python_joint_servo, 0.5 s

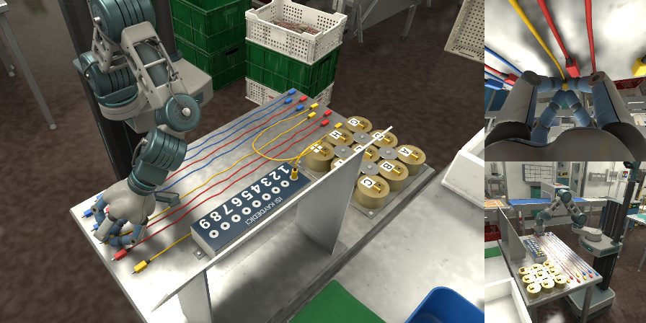R joints 54 -52 33 110 47 39 34, 459 -347 22, -22 -57 -80, 46 -78 43, 10, tips 0 -19 155, 18 0 155, 0 10 151, -10 0 151. Torso joints 560. Base. Camera 1009 -427 717, -53 46 -71, 66 75 -1
arm.servo_j([0.938, -0.907, 0.585, 1.923, 0.829, 0.684, 0.589])
arm.gripper.move(0.010)
arm.move_thumb(0.000, -0.019, 0.155)
arm.move_index(0.018, 0.000, 0.155)
arm.move_middle(0.000, 0.010, 0.151)
arm.move_ring(-0.010, 0.000, 0.151)
torso.move(0.560)
base.move(0.000, 0.000, 0.000)

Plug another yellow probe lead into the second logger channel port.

arm.servo_j([0.928, -0.899, 0.541, 1.920, 0.859, 0.717, 0.544])
arm.gripper.move(0.009)
arm.move_thumb(0.000, -0.017, 0.154)
arm.move_index(0.013, -0.001, 0.153)
arm.move_middle(0.000, 0.013, 0.153)
arm.move_ring(-0.013, 0.000, 0.153)
